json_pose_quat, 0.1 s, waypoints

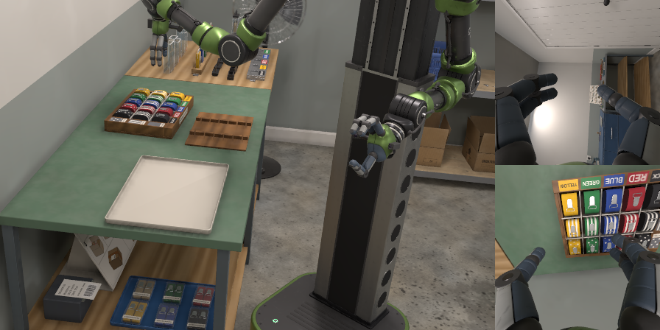R 117 -773 191, 0 0 -100, 84 54 0, 99, tips 0 -59 146, 12 58 146, -12 57 147. L 440 220 281, 98 -6 16, 17 11 -98, 55, tips 0 37 135, 12 -35 135, -12 -36 136. Base. Camera 1587 831 845, -70 -56 -44, -65 76 7
{"right": {"position": [0.117, -0.773, 0.191], "rotation": [0.001, -0.479, -0.878, 0.001], "gripper": 0.099, "thumb": [0.000, -0.059, 0.146], "index": [0.012, 0.058, 0.146], "middle": [-0.012, 0.057, 0.147]}, "left": {"position": [0.440, 0.220, 0.281], "rotation": [0.554, -0.415, 0.496, -0.523], "gripper": 0.055, "thumb": [0.000, 0.037, 0.135], "index": [0.012, -0.035, 0.135], "middle": [-0.012, -0.036, 0.136]}, "base": [0.000, 0.000, 0.000]}

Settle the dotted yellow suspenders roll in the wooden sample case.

{"done": true}
